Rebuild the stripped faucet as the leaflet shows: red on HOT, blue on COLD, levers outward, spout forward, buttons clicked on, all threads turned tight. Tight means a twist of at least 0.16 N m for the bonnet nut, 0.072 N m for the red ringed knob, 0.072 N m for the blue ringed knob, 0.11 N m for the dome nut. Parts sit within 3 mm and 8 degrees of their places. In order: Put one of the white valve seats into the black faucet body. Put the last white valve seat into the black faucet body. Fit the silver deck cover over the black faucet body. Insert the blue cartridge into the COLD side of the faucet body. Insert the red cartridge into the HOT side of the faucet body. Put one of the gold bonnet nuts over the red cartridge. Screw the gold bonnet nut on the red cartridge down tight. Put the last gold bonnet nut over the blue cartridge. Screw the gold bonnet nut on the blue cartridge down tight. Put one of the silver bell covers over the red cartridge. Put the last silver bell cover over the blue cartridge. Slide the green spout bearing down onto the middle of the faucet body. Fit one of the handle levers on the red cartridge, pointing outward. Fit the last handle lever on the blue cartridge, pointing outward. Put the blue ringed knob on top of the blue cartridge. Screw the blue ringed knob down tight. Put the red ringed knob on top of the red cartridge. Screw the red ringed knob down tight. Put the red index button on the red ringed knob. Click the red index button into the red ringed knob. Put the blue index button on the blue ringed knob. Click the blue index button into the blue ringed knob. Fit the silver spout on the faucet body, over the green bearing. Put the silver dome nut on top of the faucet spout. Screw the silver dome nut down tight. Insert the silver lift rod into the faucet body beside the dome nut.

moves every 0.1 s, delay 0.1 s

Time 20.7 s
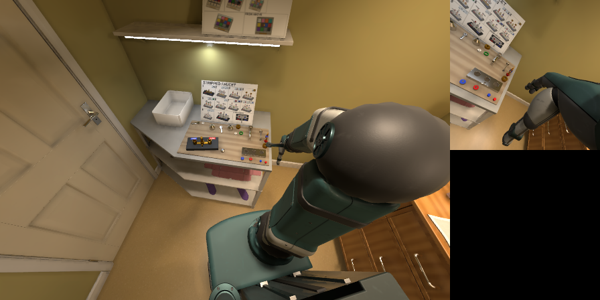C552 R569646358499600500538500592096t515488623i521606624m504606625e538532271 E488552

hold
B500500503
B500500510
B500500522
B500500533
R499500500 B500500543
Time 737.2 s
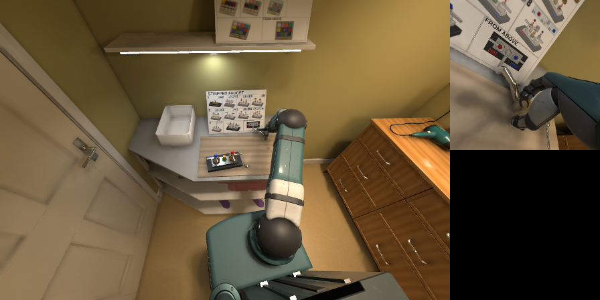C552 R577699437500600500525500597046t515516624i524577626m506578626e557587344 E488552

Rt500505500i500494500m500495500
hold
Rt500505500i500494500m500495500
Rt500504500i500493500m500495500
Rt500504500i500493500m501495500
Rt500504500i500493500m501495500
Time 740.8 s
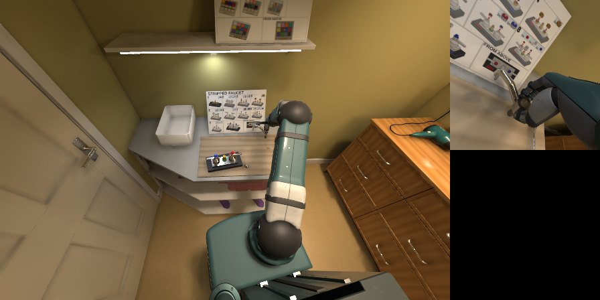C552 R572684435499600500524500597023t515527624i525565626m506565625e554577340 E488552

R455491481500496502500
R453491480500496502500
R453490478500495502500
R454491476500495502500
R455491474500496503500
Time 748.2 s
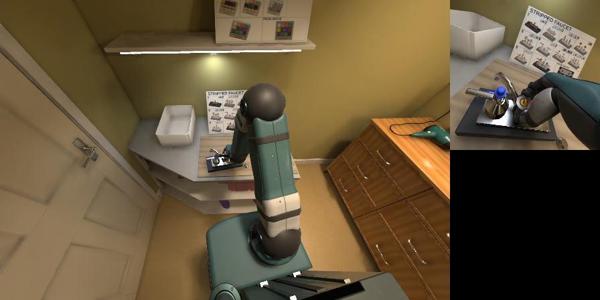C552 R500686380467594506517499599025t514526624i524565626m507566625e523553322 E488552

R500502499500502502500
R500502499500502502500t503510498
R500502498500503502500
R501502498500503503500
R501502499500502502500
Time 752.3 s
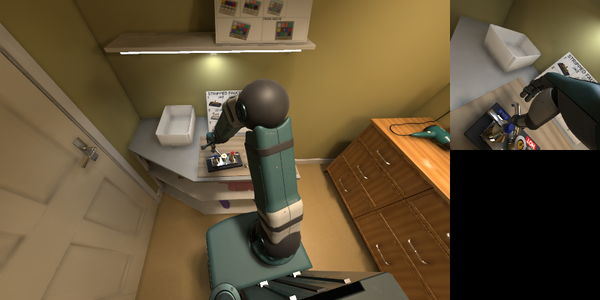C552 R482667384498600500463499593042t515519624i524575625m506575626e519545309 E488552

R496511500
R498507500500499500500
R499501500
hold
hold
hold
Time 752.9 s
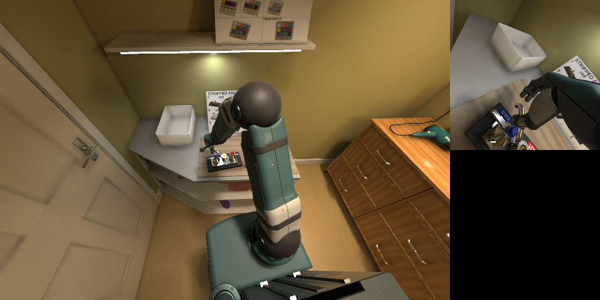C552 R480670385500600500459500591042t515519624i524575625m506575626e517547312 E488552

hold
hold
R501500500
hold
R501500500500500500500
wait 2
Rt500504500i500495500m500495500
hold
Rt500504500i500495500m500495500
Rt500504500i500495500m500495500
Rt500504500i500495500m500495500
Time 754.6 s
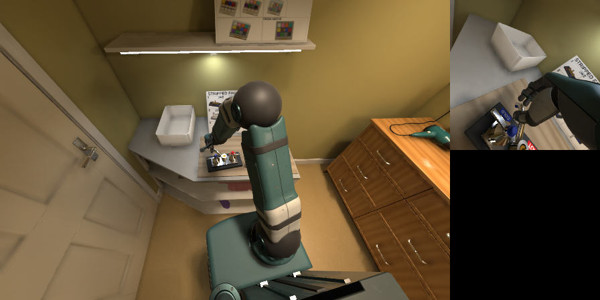C552 R480670385500600500459500591020t516528624i524563625m506562626e517547312 E488552

Rt499504500i500495500m500494500
Rt500505500i500495500m500494500
Rt500505500i500494500m500494500
Rt500505500i500494500
Rt500505500
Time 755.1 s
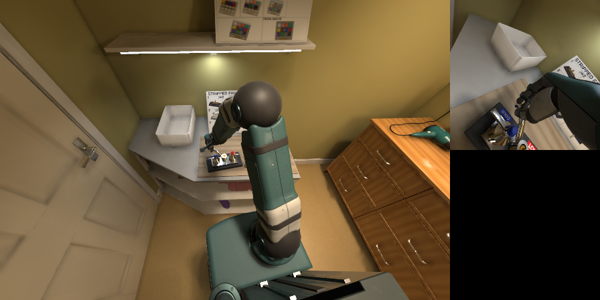C552 R480670385500600500459500591005t515534624i524555626m506552626e517547312 E488552

Rt500505500
R500501500t500505500
R500510499t500502500i500499500
R500519498t500505498i499497499m500498498
R501524499t501507497i499496498m500496497
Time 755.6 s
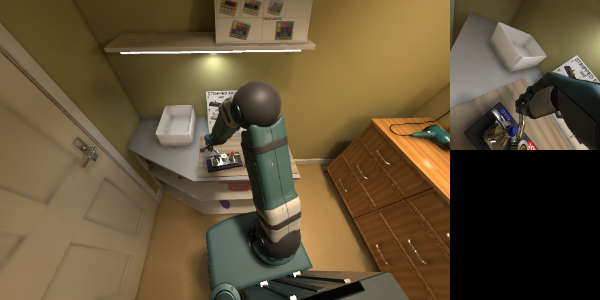C552 R480672385500600500459500591000t515540625i524551626m506550626e516548313 E488552

R501523502t501512495i498494497m499494496
R503515507501501500500t500505498i500498499m500498499
R504506512500502500500t500502500i500499500m500499500
R506500514500503500500
R508500514500503500500
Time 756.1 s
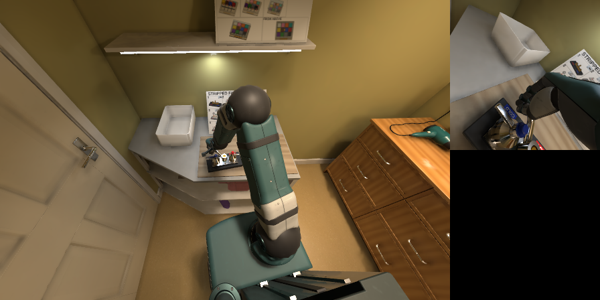C552 R481681387500600500461500592000t515541624i524550625m507550625e514553319 E488552

R509500514501503500500t500503499
R509500513500503500500
R511499512500503500500
R512500511500503500500
R512500510500503500500
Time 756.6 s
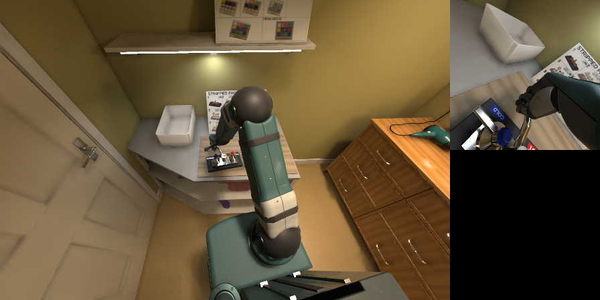C552 R486681394500600500466500594000t515541624i524550626m507550625e517555322 E488552

R511500509
R509500506501502500500
R506500503
R503499501
R500497500
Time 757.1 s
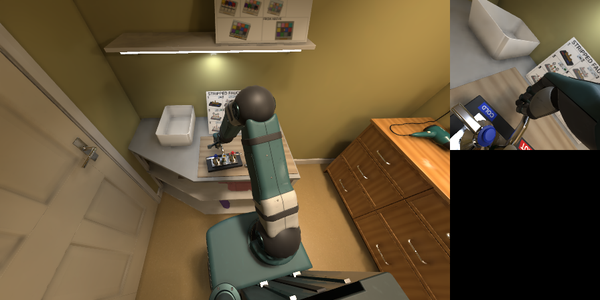C552 R490681397500600501469499595000t515541624i524550626m507550625e518556323 E488552

R498492499
R498486496500499500500
R505482489500500500500
R513480480499501500500
R518482474499502500500
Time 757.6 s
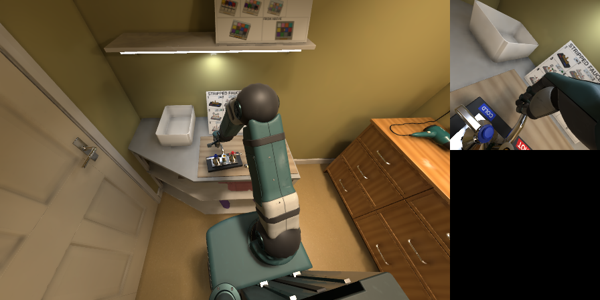C552 R492675394500600501469499595000t515541624i524550626m507550625e521550317 E488552

R520485472500502500500
R517490476500502500500
R512493482
R506496491
hold
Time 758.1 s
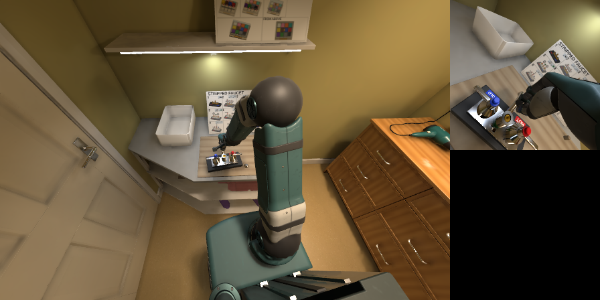C552 R499668382500600501472499596000t515541624i524550626m507550625e525543308 E488552

R501500500
hold
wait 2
Rt500501499i500501500
Rt500490502i501514503m499494493
Rt500476504i499532504m498487476
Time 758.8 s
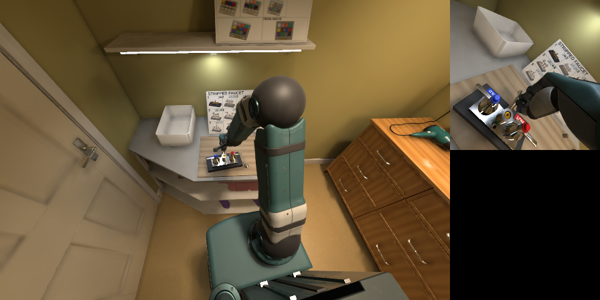C552 R500668382500600500472500596000t515541624i524551626m507550625e525543308 E488552

Rt498462502i493546500m499491460
Rt500458497i491540495m500499462
Rt501471496m502505477
Rt501483496i496512496
Rm501502497
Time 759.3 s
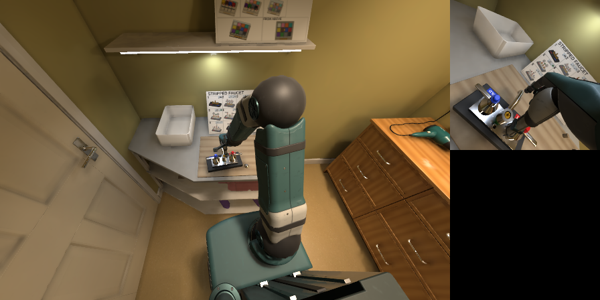C552 R500668382500600500472500596063t515493624i516600626m506541578e525543308 E488552

Rm500502497
Ri500503499
Rt500504501i500497501
R504498500500501500500t500516501i500487501
R510496499500502500500
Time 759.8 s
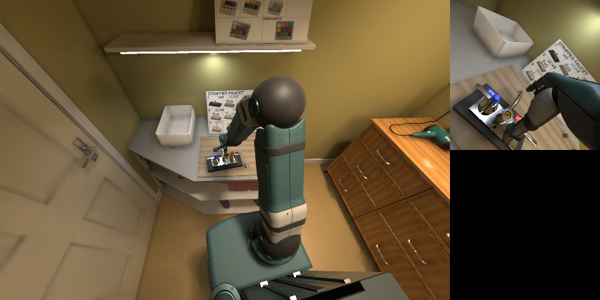C552 R500668382500600500473500596062t515494624i515598626m506544574e525543307 E488552

R521499498500505500500t500512500i500490499
R533505498500508500500t500512500i500491500
R541511497501509500500t500514500i500488500
R544514495501510500500t500513500i500488500
R544517492501510500500t500501500i500500499
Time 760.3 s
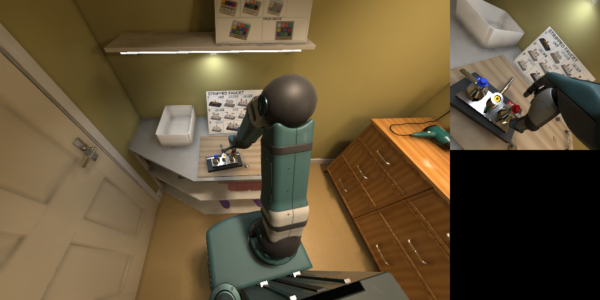C552 R514670381500600501484499599034t515514624i515581626m506544574e529542307 E488552

R543520491500510500500t500504500i500496500m500500499
R536526492500508500500t500502500i500496500m500499500
R526530494500506500500i500495500m500500501
R516527496t500502500i500497500m500500501
R508520498t500501500i500499500
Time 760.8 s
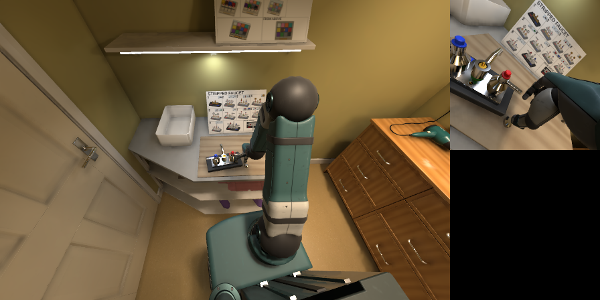C552 R532684376500600501499499600026t515519625i515575625m506543575e536549318 E488552

R502511500501500500500t500503500i500496500m500500499
R501505500t500501500i500499500m500500499
R501501500500500500500m500501500
Rt500499500i500501500m500500501
Ri500501500
hold
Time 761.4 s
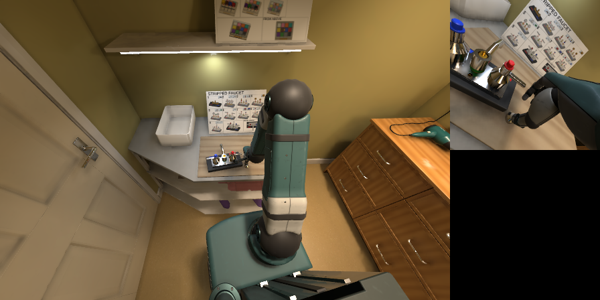C552 R533687377500600502499498600024t515520625i515574625m506543575e536551321 E488552

hold
R503509498500501500500
R506518497
R507524497500502500500
R507524497500502500500
R505521497
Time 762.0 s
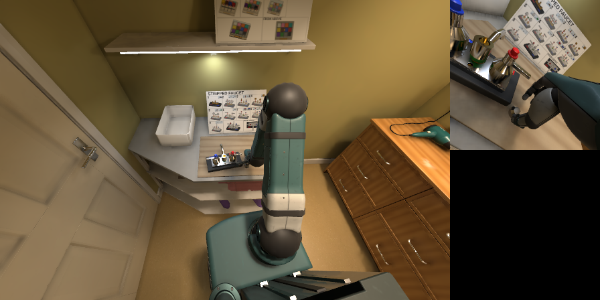C552 R535695375500600502502498600025t515519625i515574625m506543575e537556326 E488552

R502517499
R500509500
R500503500
hold
hold
hold
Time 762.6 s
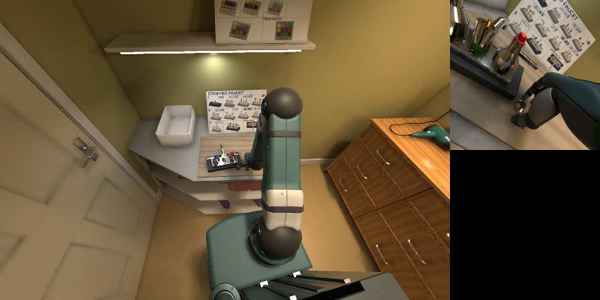C552 R535700375500600502502498600025t515519624i515574625m506543575e538561331 E488552

hold
R500501500
hold
R500500500t500501500
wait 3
Rt500506500i500495500
hold
Ri500495500
Rt500505500i500495500
Rt500505500i500495500
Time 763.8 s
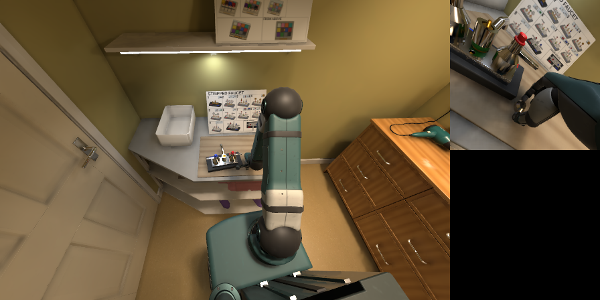C552 R535700375500600502502498600017t515524625i515569625m506543575e538561331 E488552

Rt500505500i500495500
Rt500505500i500497500
R500501500t500504499i500496499m500500499
Rt500508498i501493498m500500497
Ri501492498
R500495500t501509498i501491498m500500497
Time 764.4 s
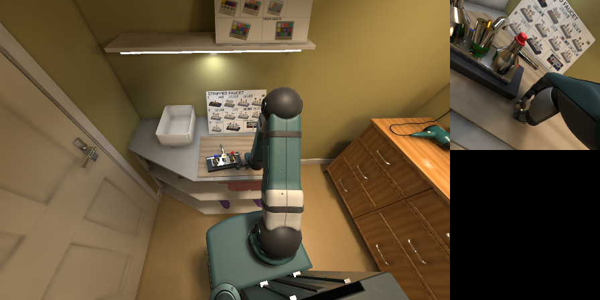C552 R535700375500600502502498600012t515527625i515565626m506544574e538561331 E488552

R500485500m500500497
R499472501m500500497
R498460501t500509498m500500497
R492455502500498500500
R482454505500495500500m500500497
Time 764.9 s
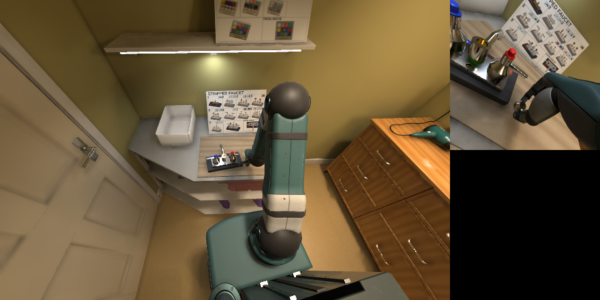C552 R535687375500600502502498600012t515528625i515565626m507544568e537549318 E488552

R472458507500493500500
R465463508500491500500m500500497
R460468508500490500500
R456472507500490500500m500501497
R454480504500489500500
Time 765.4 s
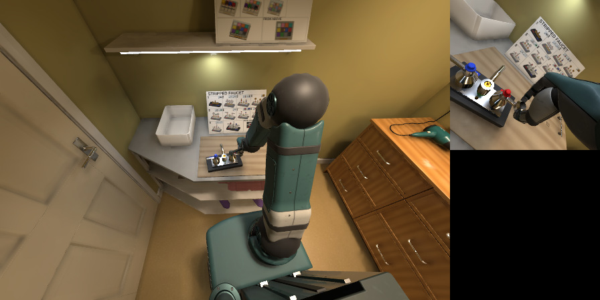C552 R521669379500600502489498599012t515528625i515565626m507544565e532541305 E488552

R454490503500490500500
R462506501500492501500
R475522500500495501500
R487528500
R494525500500499500500
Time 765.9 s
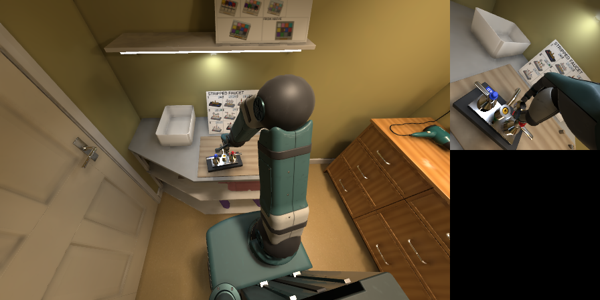C552 R502667380500600502473498596012t515528625i515565626m507545563e526542306 E488552

R498517499
hold
hold
hold
hold
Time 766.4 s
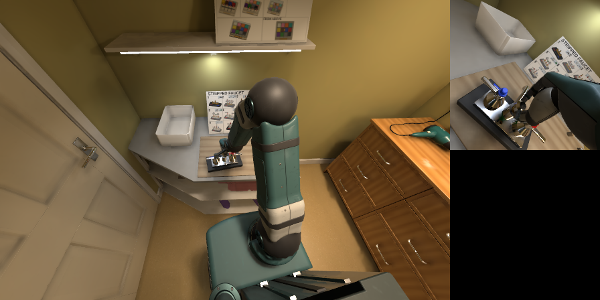C552 R500675380500600502472498596012t515528625i515565626m507545563e524545312 E488552

hold
R501504500501500500500
R501508500
R501509500501499500500
R500508500
R500504500500500500500
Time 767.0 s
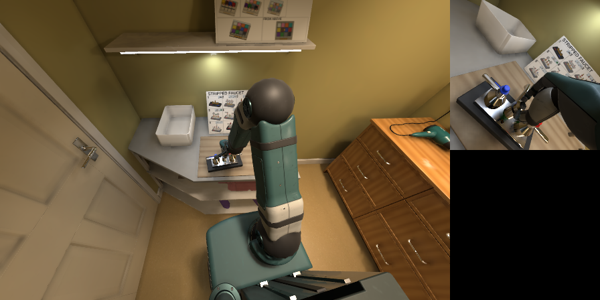C552 R500678380500600503472497596012t515528625i515565626m507545563e523547314 E488552

hold
hold
R500501500
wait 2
R503502500497519513500t501513497i502488497
R506503499495537527500t501514496i502487496
R507504497499544536500t502514496i502486496
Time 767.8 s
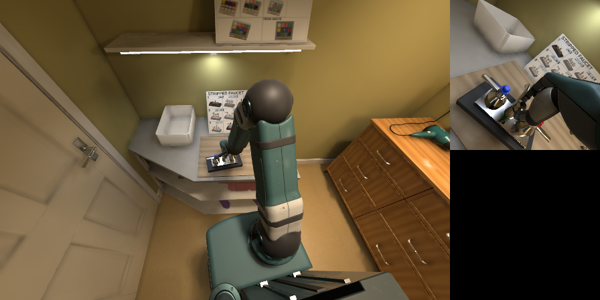C552 R500678380493600502481497598012t514528625i515565626m507545563e523548315 E488552

R507505496504541537500
R505504497504526525500
R503502498502510510500
R501501499
hold
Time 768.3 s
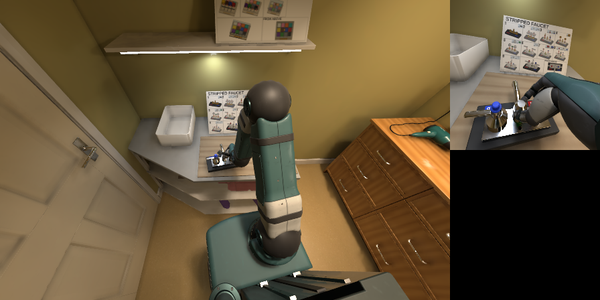C552 R501679380452586519536499593011t515529624i515565626m507545563e524551319 E488552

Rt501510498i501489497
Rt500503499i500496499
Rt500499500i500501500
Rt500497500i500503500
Rt500496500i500504500
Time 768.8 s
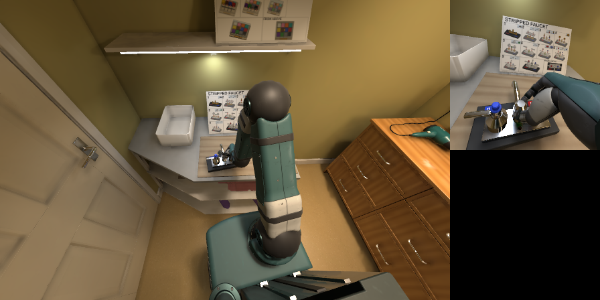C552 R501679380452586519536499593013t515528624i515567626m507545563e524551320 E488552

hold
Rm500500501
Rm500499505
R499500501499498497500m500498507
R497499502496484483500m500499507
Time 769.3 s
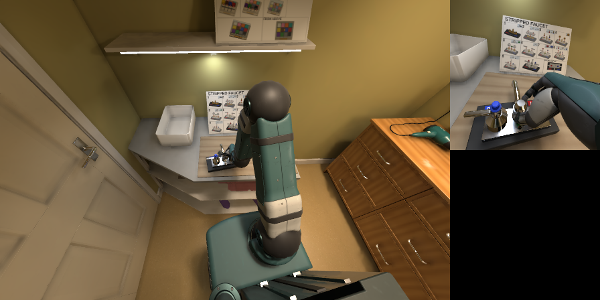C552 R501679380452586519536499593018t515524624i515570626m507544564e524551320 E488552

R495498503494468469500m500500503
R494497503497458464500m500500502
R493498501502454465500m500500502
R493499499508453467500
R494500497514453468500m500500502
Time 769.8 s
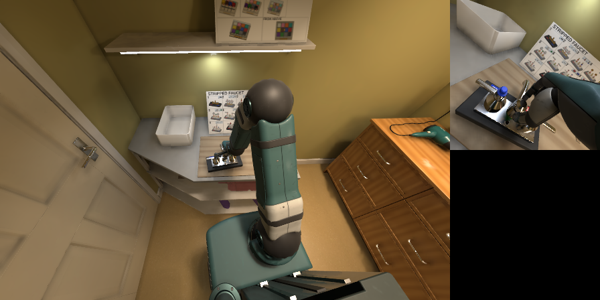C552 R500679380501600501472499596018t515524624i515570626m507543572e522548315 E488552

R496501495520454470500m500500502
R496502493523459473500
R497502495517475483500m499501501
hold
R500500500501498499500
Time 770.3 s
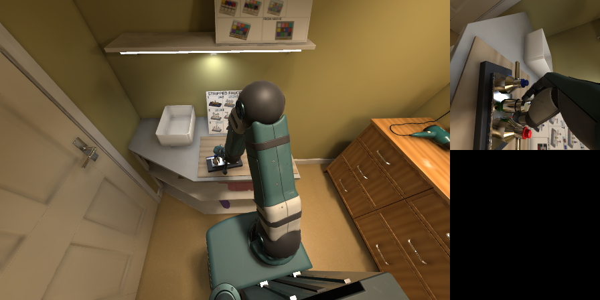C552 R500679379530586542419500559018t515524624i515570626m506543574e519549316 E488552

hold
hold
R500500500499501501500t500505500i500493500
R500500501498502502500
R501500501498503502500t500505500i500493500
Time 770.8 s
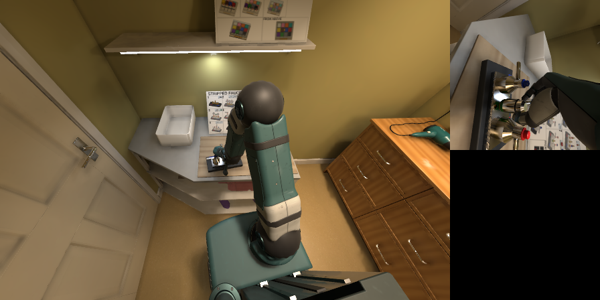C552 R500679379530586541419500559017t515525624i515569626m506544574e519549315 E488552

R501500500497503502500t500501500i500497499
R501499501496504503500t500505499i501492498m500500499
R501499502494508505500t501510497i502487496m501500497
R502499503488520513500t501512496i502484495
R503498504482533522500m500500497
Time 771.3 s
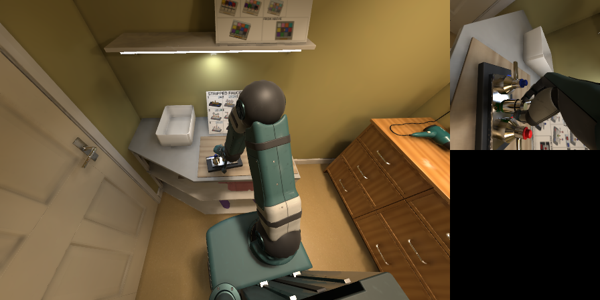C552 R500679380528591530426500568011t515529624i515565626m506544572e521548315 E488552

R505498504482541527500m500500497
R506499503486544529500m500500497
R507500501491544530500i502486496m500500497
R507501499496543532500
R507502497502542534500m500500497
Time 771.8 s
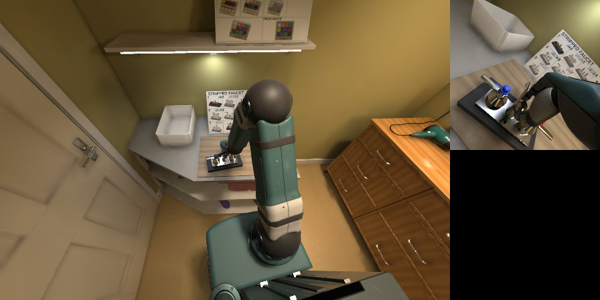C552 R500679380485599500493499600011t515529624i515564626m507544568e524548316 E488552

R507502496505537534500
R505502496505523523500m500500497
R503501498
hold
Rm500501498
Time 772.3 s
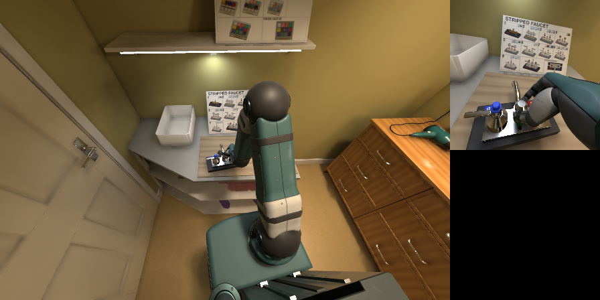C552 R501679380452586519536500593011t515529624i515564626m507544564e524551320 E488552

Rt501509498i502490497m500501499
Rt500503499i500497499
Rt500499500i500501500m500499501
Rt500497500i500503500
Rt500497500i500503500
Rt500497500
Rt500499500i500502500m500500501
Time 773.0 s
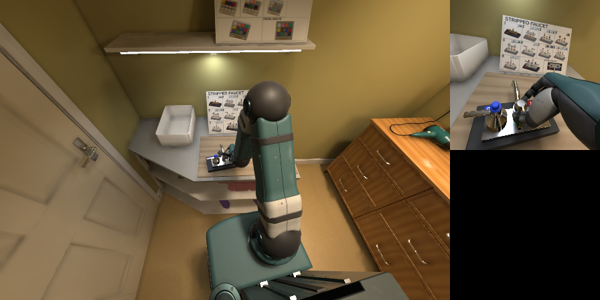C552 R501679380452586519536499593015t515526624i515567626m507544564e524551320 E488552

Ri500502500m500500505
R499500500499498497500m500500506
R497499502496484484500m500500506
R495497504494468469500m500500506
R494496503497458463500t500499501m500499503
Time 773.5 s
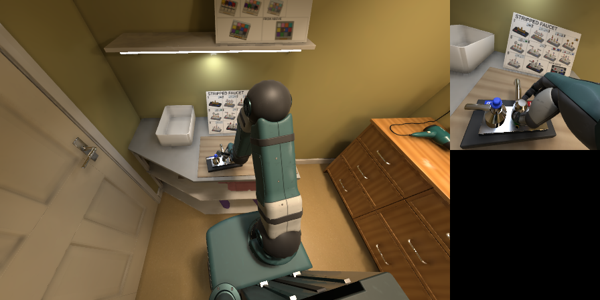C552 R501680380464593509521498598018t515525624i515570626m507543570e524550318 E488552

R493498501502454465500m499500502
R493499499508453467500m499500502
R494500496514453469500
R496502494520455470500
R496503493523459473500i500499500
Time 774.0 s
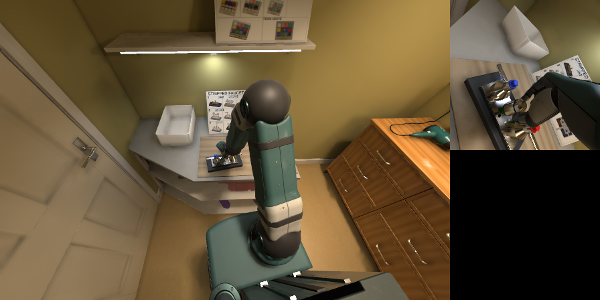C552 R500679380524595522434498575018t515523625i515570626m506543574e521548315 E488552

R497502496516475483500
R499500498507490493500
hold
hold
R500500500499502501500t500506500i500494500
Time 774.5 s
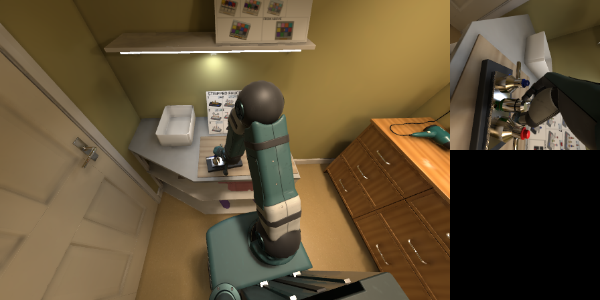C552 R500679379531585542419500558018t515523625i515570626m506543574e519549315 E488552

R500500501498502502500
R500500501498503502500t500506500i500494500
R500500501497503502500t500502499i500497499
R500500501496504503500t501506498i501492498m500501499
R501499502494508505500t501511497i501488497m500500497
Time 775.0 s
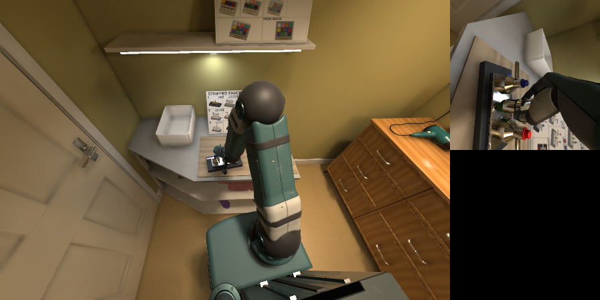C552 R500679379529588536422500563012t515528625i515566626m506543574e520549315 E488552

R502498503488520513500t502514496i502486496
R503498504482533522500t501514496i502486496m500500497
R505498504482541527500m500500497
R506499503486544529500m500500497
R506500501491544530500t502513497m500500497
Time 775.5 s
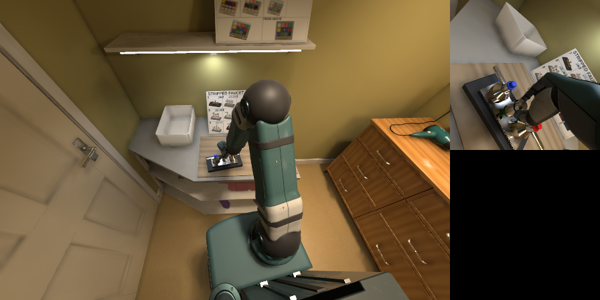C552 R500679380507600504462499592010t514529624i515565626m506543570e522548315 E488552

R507501500496543532500
R507502498502542534500m500500497
R507503496506537534500
R505502497505523523500t503513497m500500497
hold
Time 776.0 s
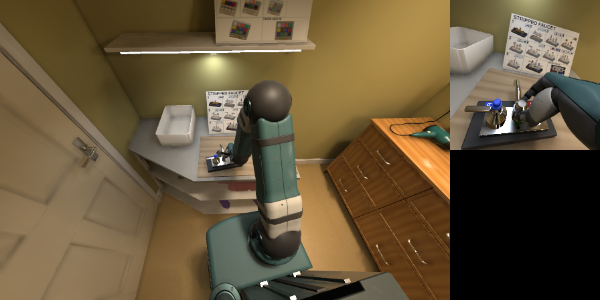C552 R501679380453586518535500594010t515529624i516565626m506543565e524551319 E488552

hold
R501500500500500500500t502513496m500501498
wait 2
Rt501507498i501493498
Rt500500501i500501500m500499501
Rt500498500i500502500
Rt500496500i500504500
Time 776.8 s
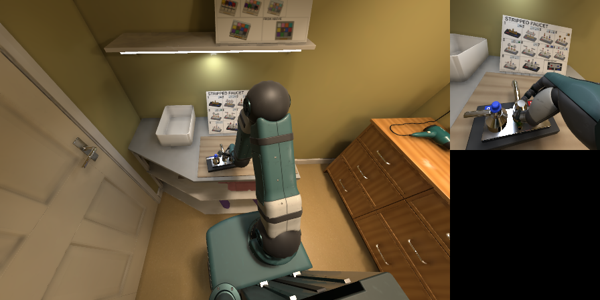C552 R501679380452586519536500593013t515528625i516566626m506544563e524551320 E488552

Rt500496500i500504500
Rt500497500m500500501
Ri500501500m500500505
Rm500500506
R498499501498491491500m500500506
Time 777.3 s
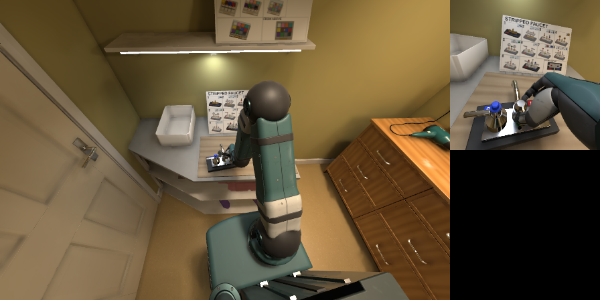C552 R501679380452586519536500593018t515524625i515570626m506543567e524551320 E488552

R496498504495475476500m500500506
R494497504495462465500
R494498503499456464500
R494499500505454466500
R494499498511453468500
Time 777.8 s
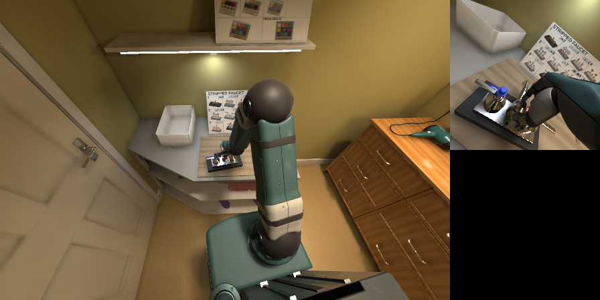C552 R501679380500600502472499596018t515524625i516570626m506543573e523548315 E488552

R495500496517453469500
R495502494523455470500
R496503494521466477500
R498501496511483489500
R500500499503496497500
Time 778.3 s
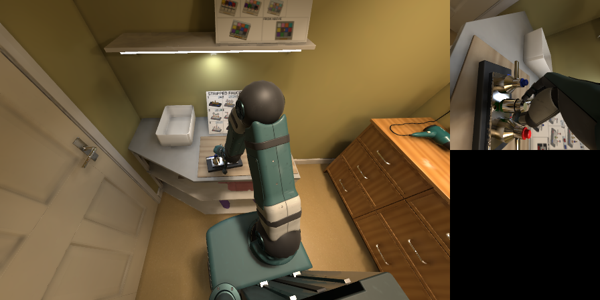C552 R500679380530586541420500560018t515524625i516570626m506543573e520549316 E488552

hold
hold
hold
R500500500499501501500t500506500i499494500
R500500500498502501500
R500500501498502501500t500506500i500493500
